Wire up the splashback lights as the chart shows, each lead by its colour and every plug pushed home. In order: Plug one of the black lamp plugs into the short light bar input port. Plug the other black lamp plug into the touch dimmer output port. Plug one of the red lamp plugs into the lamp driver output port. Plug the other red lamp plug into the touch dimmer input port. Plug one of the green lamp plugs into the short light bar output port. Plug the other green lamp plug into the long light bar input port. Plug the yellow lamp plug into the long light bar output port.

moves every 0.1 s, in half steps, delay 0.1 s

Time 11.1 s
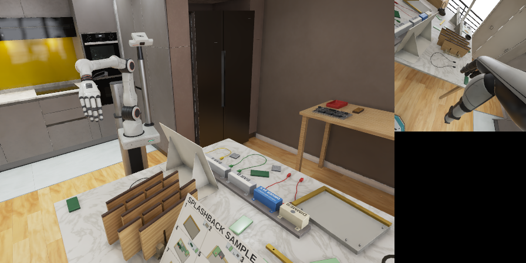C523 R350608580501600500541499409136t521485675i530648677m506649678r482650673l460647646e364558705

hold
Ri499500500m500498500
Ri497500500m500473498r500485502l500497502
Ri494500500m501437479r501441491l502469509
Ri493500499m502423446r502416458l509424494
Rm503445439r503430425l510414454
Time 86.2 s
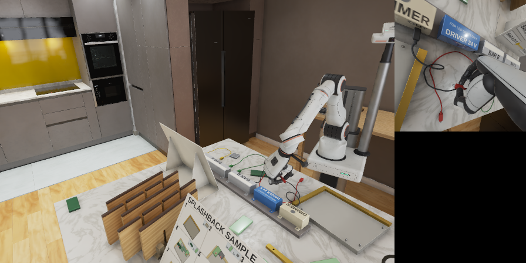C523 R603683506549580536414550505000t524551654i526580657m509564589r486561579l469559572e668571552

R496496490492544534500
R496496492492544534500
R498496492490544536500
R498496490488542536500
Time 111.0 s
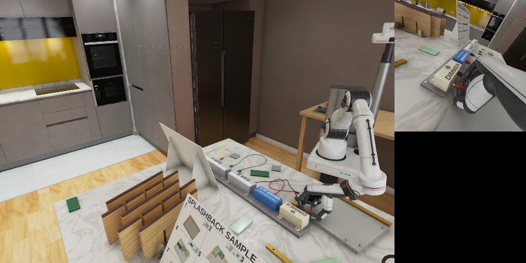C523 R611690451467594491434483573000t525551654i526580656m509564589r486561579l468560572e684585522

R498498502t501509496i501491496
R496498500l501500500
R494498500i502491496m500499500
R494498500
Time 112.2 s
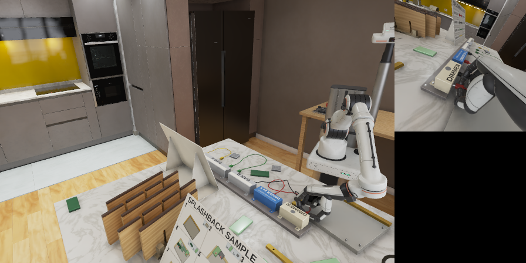C523 R610690450466594493440483578000t523551653i527581657m509564589r485561580l469560572e682589519

R492498492500506500500
R490498492500504500500t505520490i502479487
R490498494500504500500
R490498494
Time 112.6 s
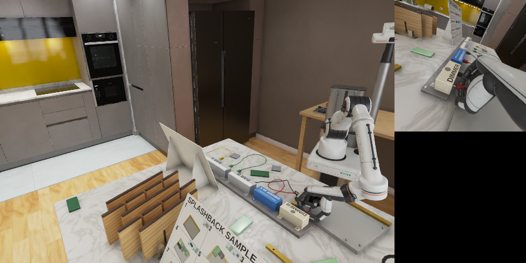C523 R609690450464593495444483581000t521552653i526581657m509564589r485561580l469560572e682591517

R488498492
hold
R488498492
R488500492
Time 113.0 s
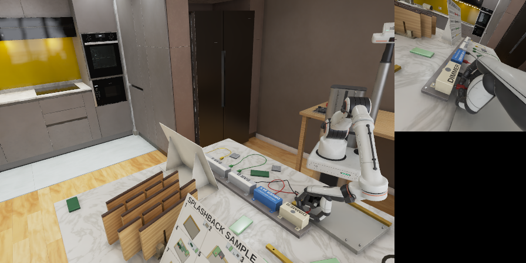C523 R609690450464593495445483582000t520552653i527581657m509564589r485561580l469560572e681591517

R486500492
R486498492
R486498492
R486498492
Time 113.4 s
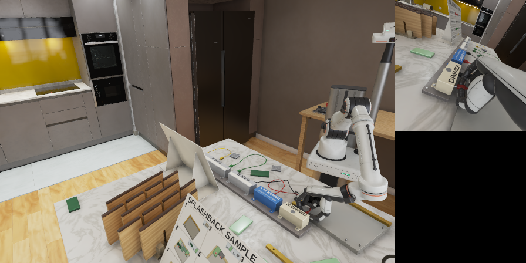C523 R609690449464593495445483582000t519552653i527581657m509564589r485561580l469560572e681592517

hold
R488500492
R488500494
R488498494
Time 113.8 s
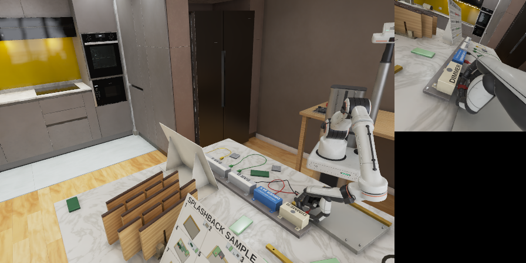C523 R608690449464593495445483582000t519553652i527581657m509564589r485561580l469560572e681592516

hold
hold
R494498498
R500498502
R504500506
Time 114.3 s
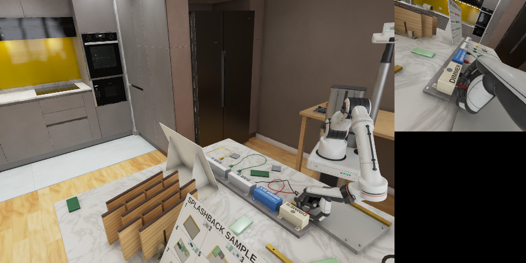C523 R608690449464593495445483582000t519552653i527581657m509564589r485561580l469560572e681592516

R506500508
R510498510t506518491i503481488
R512496510t505514494i502485491m500501498r500501498l500500499
Rt504509496i501489494l500501498
